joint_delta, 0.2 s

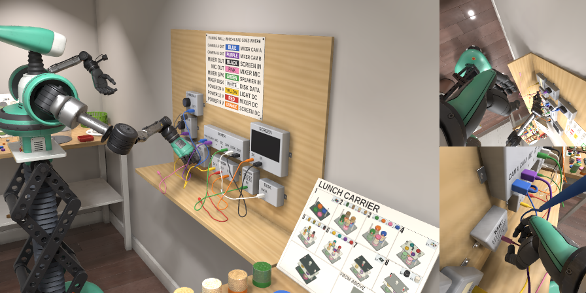R joints 54 35 -64 85 21 -88 139, 602 -231 112, 49 18 -85, 11 -98 -14, 9, tips 18 30 106, 18 65 108, 6 43 74, -10 40 66, -21 39 60. L joints -21 83 44 120 117 -75 134, 406 253 408, 35 -91 -21, -10 -25 96, 20, tips 15 -29 124, 21 -64 125, 4 -65 125, -12 -65 122, -28 -67 109. Torso joints 390. Base. Camera -301 -1935 737, 50 82 -28, 85 -52 1

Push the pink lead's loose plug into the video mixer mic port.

R481522503556467490551501t500499500i500500500m500500500l500500500 L500500500500500500500501t500500500i500500500m500500500r500500500l500500500
